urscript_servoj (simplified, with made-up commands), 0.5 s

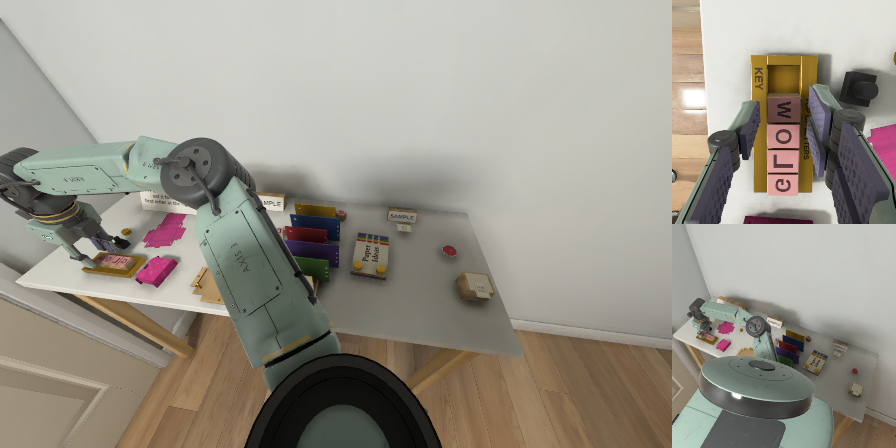R joints -31 112 -109 64 -63 69 3, 536 625 52, 2 25 -97, 100 -6 1, 37. Torso joints 571. Base. Camera 237 6 503, 70 5 -71, 7 -100 0
servoj([-0.5430, 1.9547, -1.9078, 1.1167, -1.0975, 1.2032, 0.0560])
rq_move(176)
set_torso([0.571])
set_base([0.000, 0.000, 0.0000])

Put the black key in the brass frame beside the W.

servoj([-0.4961, 1.9509, -1.7781, 1.1961, -1.2778, 1.2344, 0.4323])
rq_move(182)
set_torso([0.570])
set_base([0.000, 0.000, 0.0001])
